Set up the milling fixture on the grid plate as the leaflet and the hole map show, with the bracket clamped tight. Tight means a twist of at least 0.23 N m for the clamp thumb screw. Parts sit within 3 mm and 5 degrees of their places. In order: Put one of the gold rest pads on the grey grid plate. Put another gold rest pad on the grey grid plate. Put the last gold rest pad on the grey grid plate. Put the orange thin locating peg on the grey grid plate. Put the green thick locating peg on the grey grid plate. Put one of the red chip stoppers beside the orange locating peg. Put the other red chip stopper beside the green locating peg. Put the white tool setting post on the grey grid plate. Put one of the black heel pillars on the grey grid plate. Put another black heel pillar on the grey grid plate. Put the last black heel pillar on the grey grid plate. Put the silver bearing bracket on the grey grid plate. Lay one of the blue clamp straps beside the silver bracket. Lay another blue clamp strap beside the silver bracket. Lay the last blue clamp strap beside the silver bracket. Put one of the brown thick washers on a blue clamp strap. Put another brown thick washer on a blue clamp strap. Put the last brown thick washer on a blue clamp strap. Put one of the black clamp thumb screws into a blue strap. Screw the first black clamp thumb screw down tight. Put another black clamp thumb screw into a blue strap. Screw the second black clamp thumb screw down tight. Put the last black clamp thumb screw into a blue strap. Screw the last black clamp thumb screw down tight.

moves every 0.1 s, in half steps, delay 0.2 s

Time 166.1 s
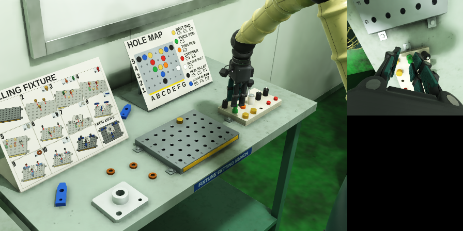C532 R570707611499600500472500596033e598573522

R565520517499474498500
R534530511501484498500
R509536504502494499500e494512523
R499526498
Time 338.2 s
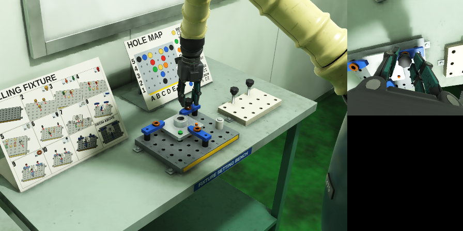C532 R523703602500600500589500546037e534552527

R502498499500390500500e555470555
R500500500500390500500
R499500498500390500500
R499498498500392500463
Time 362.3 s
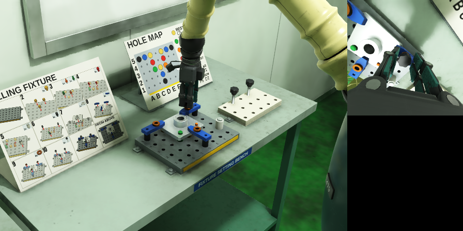C532 R523704602500600500515500599037e544547538

R500500500500428500500
R501500498500480500500
R500500500500536500500
R500500500500582500500
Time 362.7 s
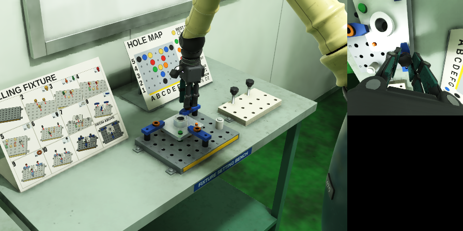C532 R523704602500600500463500593029e552544545

R500500500500606500500e440522443
R500500500500612500500
R501500502499612498500
R501500502499610498500e431540435
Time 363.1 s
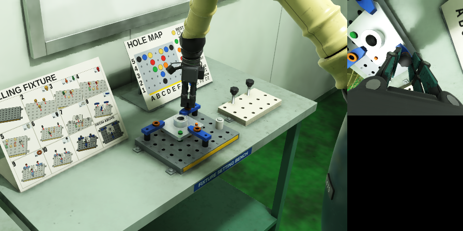C532 R523704602499600500521500598029e545546538

R501500502499610498500
R501500502501612498500
R501500502502612499500e439550439
R501500502502612499500
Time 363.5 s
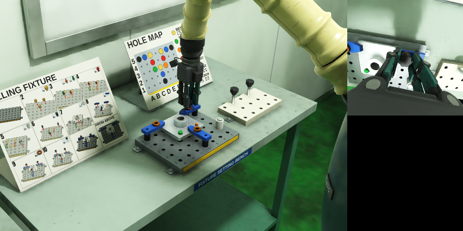C532 R523704602500600499590501543029e530556523

R501500502501610498500e447556445
R501498502499610498500e450558448
R501498502499612498500
R501498502501612498500e461554457
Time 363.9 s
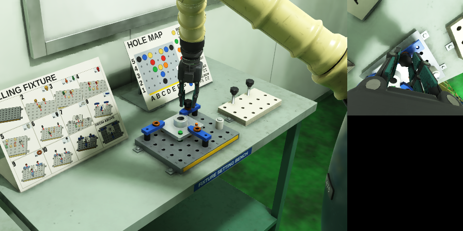C532 R523704602499600499593500465029e520566513

R501498502501610498500e464554461
R501498502499612498500e467552464
R501498502500612500500
R501498502500610500500e475546472
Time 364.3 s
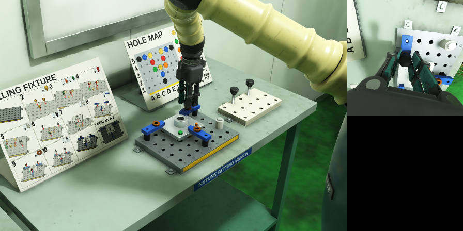C532 R523704602500600500538500408029e513576505

R501498502500590500500
R500498500500468500500
hold
R502498499
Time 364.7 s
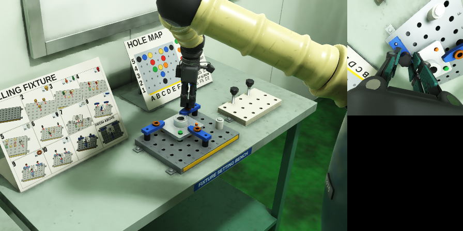C532 R523704602500600500497500400029e510580503

hold
hold
R500498500500526500500
R500498500500552500500e490520486
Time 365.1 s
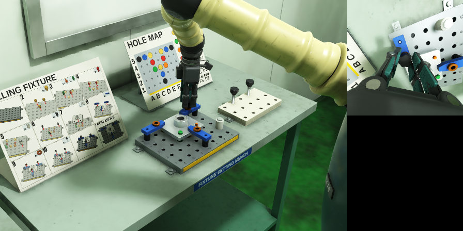C532 R523704602500600500514500401029e512578504

R500498500500562500500
R500498500500560500500e488522487
R500498500500540500500
R500498500500518500500
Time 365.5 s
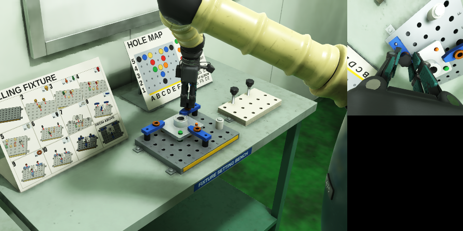C532 R523704602500600500476500403030e510582501

hold
hold
R502498499500504500514
R502496499502502499508
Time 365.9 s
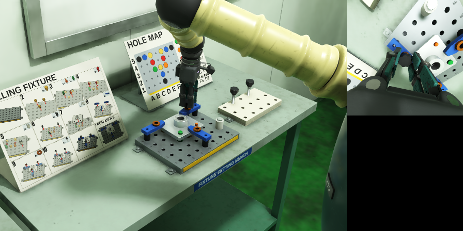C532 R523704602500600500469500405030e509582501

hold
R499496498
R499494498
R500492500
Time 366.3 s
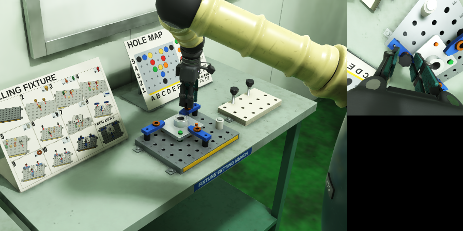C532 R523704602500600500468500405038e509582500

R502480501
R509470504500496500500
R530468516500488500500e511480516
R554474534500480500503e516480539
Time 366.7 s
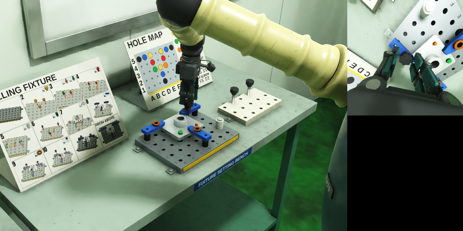C532 R524700602500600500469500405038e510580500

R572484548500476500500e522478560
R580490552500474500500e525476572
R582490553500472500500e529476577
R584492553499470498500e533478578
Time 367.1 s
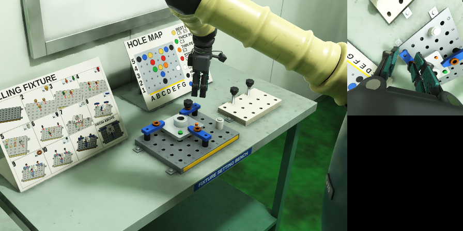C532 R537696612500600500486500401041e514575511

R584492553501470498500e537480577
R585492555502472499500e536482575
R584496553500472500500e539486578
R579502550500474500500e541490576
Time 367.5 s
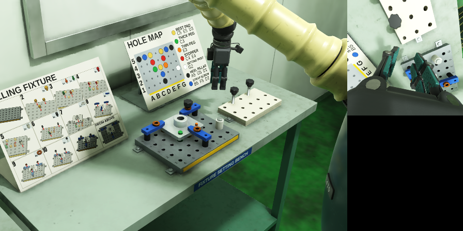C532 R555694623500600500508500400041e522570529

R561510539502478499500
R541518526502484499500
R520526511501492498500
R505530503
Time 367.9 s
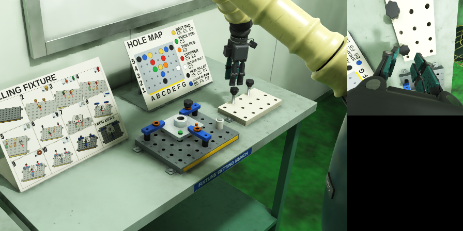C532 R569697632499600500524500403041e529569543

R499522498500500500500
R499510498
hold
hold
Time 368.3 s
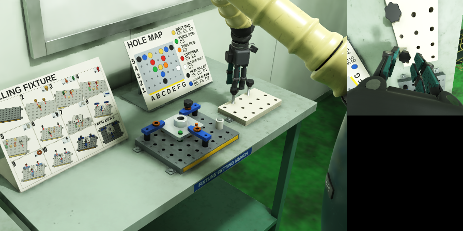C532 R569702633500600500525500403041e530571545

hold
hold
R500520500
R499536498500500500460e496522514
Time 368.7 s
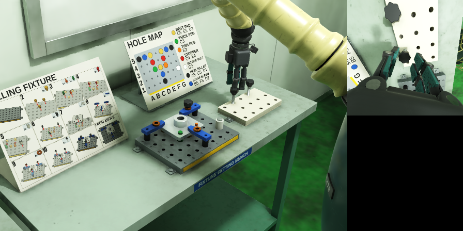C532 R569702633500600500525500403041e530571546

R499528498
R498510499
hold
hold
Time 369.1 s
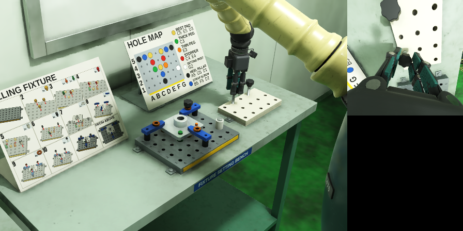C532 R569707633500600500525500403030e529574548

hold
R500480500
R499456498500498500500
R497430490500488500500
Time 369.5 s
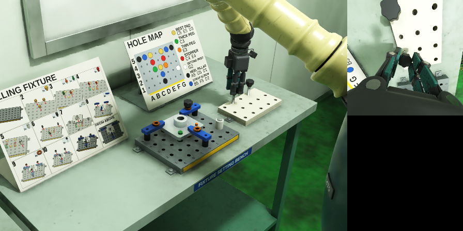C532 R569706633500600500525500403030e529573547

R489416478502478499500e502450449
R475420455500470500500e496448430
R460436434499466498500e494448416
R451458418499464498500e493454410
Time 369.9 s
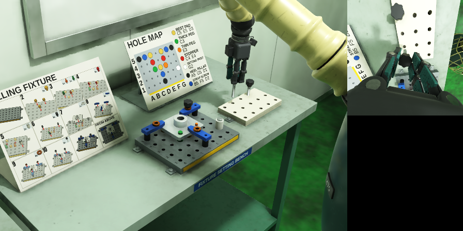C532 R566690628500600500539501408030e530563537

R447476409500462500500e493460410
R444486406498462501500e493466410
R444488406498462501500
R444490406500462500500
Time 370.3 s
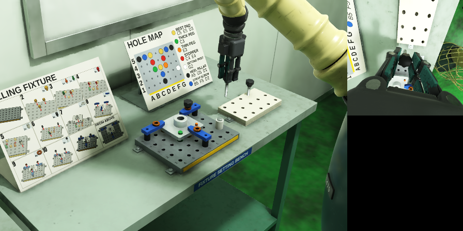C532 R556684610500600501563501422030e529554517

R444490406500462500500e504474412
R444490406498462499500e501480410
R443490404498464499500e508480412
R444492406498464501500e512480413
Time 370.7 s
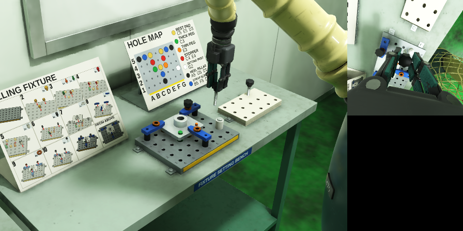C532 R545682592500600501580501440030e530549502

R445496410500462500500e513484417
R452504422500468500500e511490437
R463514438498474501500e505496459
R480526466498484501500
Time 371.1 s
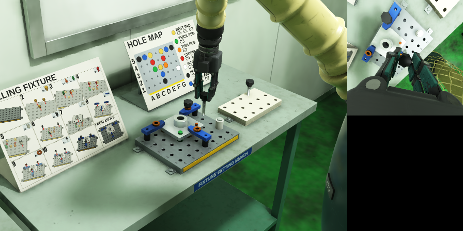C532 R534681572501600501594500465030e532545483

R493532490
R498526501
R500512500
hold
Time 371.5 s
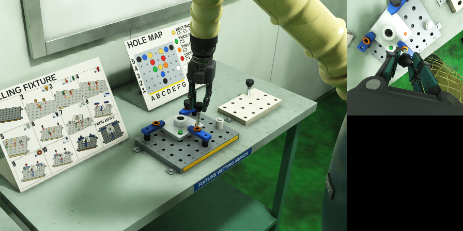C532 R530687566501600500596499474030e531546478

R501500498
R500500500
hold
hold
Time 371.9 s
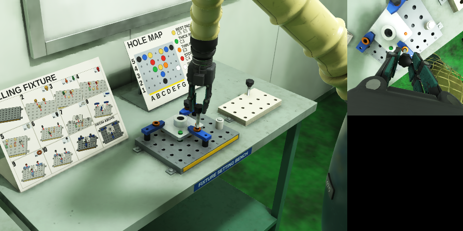C532 R530688566500600500596500474030e531546480

hold
hold
R501502498
R501506498
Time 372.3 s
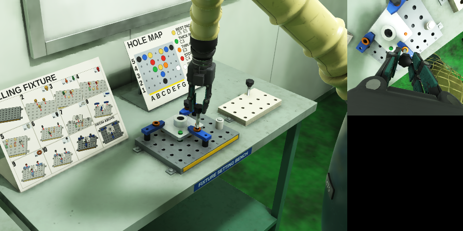C532 R530688566500600500596500474030e531546480

R501508498
R499508498
R499510498
R500510500
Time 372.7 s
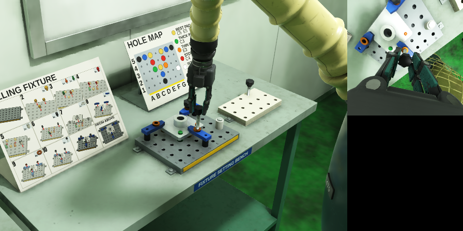C532 R530690566501600500596500474030e530546481

R500510500
R500508500
R501510498
R501510498
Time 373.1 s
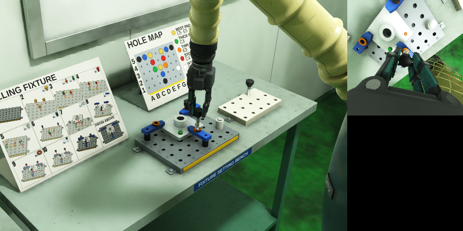C532 R530692566500600501596500473030e529547482

R501510498e495506506
R500510500e493508506
R500510500e495506506
R499510498e496504507
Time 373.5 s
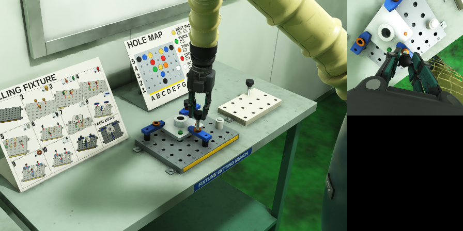C532 R530694566500600500596500474030e529548484

R499508498e498504507
R502508499e496504507
R502510499e496506509
R500510500e496504509
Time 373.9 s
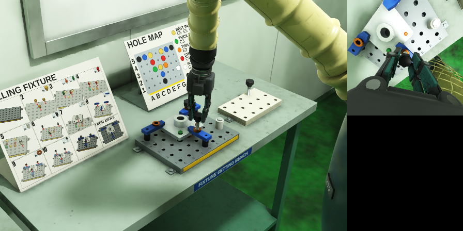C532 R530697566500600500596500474030e528549485

R500510500e496506507
R499508498e495506506
R499510498e497506505
R499510498e498504507
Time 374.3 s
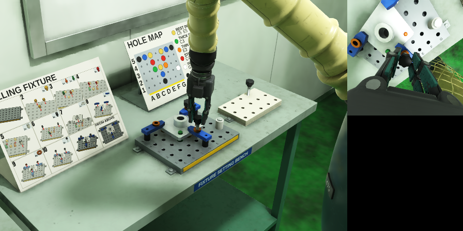C532 R530699566501600500596500474030e527550487

R502510499e496504509
R502508499e496504509
R500510500e496506509
R499510498e496506507
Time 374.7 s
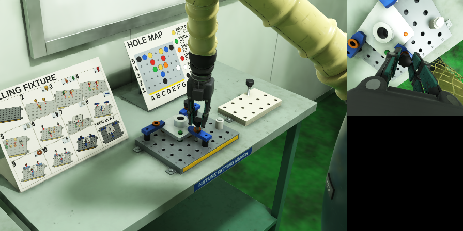C532 R530701566500600500596500474030e526551488

R501498498498500501500
R501496498498500501500
hold
hold
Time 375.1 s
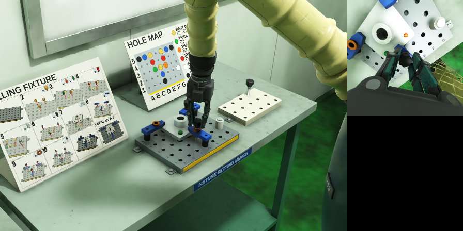C532 R530702566500600501596500474029e526552489

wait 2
R501496496498544501500
R501498496498588501500e474534462
R501498496498606501500
R501498496498608501500e473542458
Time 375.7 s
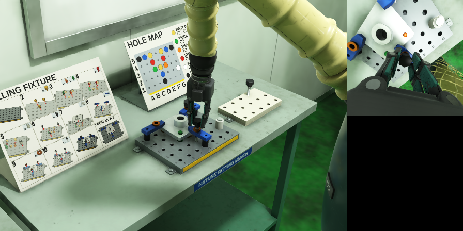C532 R530702566500600500588500453029e523555485

R501500496498608501500
R501500496500608500500e477540463
R501500496498608501500e478540469
R501500496498608501500
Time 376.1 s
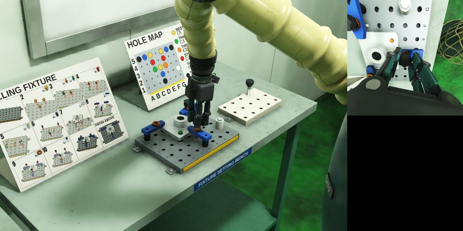C532 R530702566500600501538501408029e520561479

R501500496498608501500e485532475
R501498498498608501500
R499498496498606501500e486530479
R501500496500598500514
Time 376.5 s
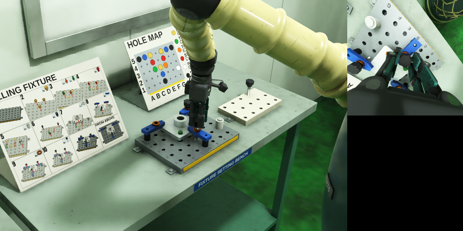C532 R530702566500600500451500413029e515570472

R501502498500558500508
R499502498500510500500e509480516
R500502500500460500500e521454536
R500500500500424500500
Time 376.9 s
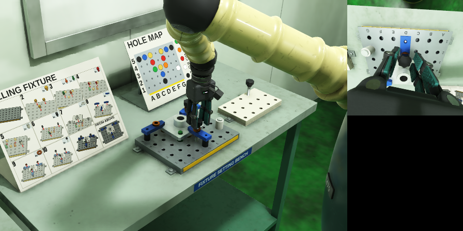C532 R530702566500600500413500451044e514573470

R500498500500406500500
R499498498499400498500e516468527
R500498500500396500500e516470527
R502500499500392500500
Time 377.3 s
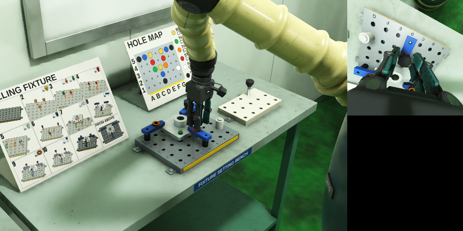C532 R530702566500600500453500412037e519562479

R502500499502390499500
R502500499502390499500e528458540
R499498498500392500500
R500498500499392498500
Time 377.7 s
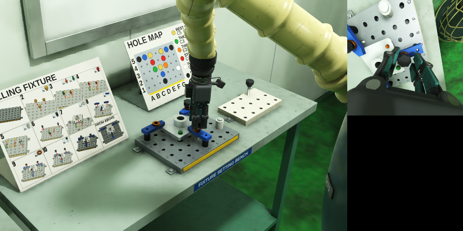C532 R530703566500600500521500402037e522556484

R500498500499390498500e538458553
R500498500500390500500
R500498500500392500500e547458563
R502500499500392500500
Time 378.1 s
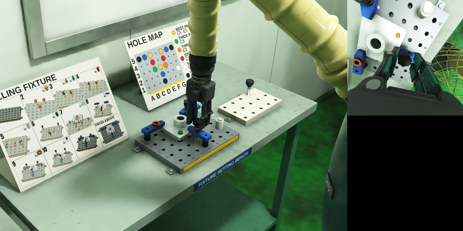C532 R530703566500600500586500449037e530547495

R499500498500390500500
R499498498502390499500e550470565
R500498500502392499500
R499498498500392500500
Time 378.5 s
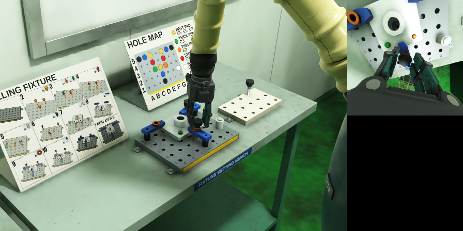C532 R530703566500600500596500528037e541538511

R499500498500392500500
R500500500500392500500e539490549
R500500500500420500463
R499498498502470499500
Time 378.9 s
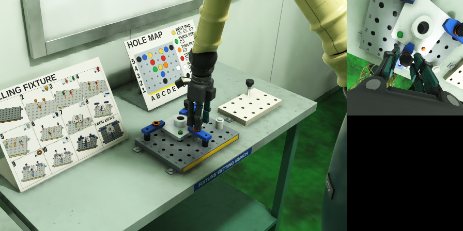C532 R530703566500600500536500593037e553533527

R501498498500524500500
R501498496500574500500
R501498496500604500500
R501498496498612501500
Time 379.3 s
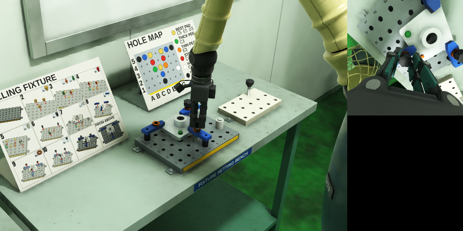C532 R530703566500600500527500596029e552533525

R501498496498612501500e444522429
R501498496498612501500
R501498496500614500500
R501498496500614500500
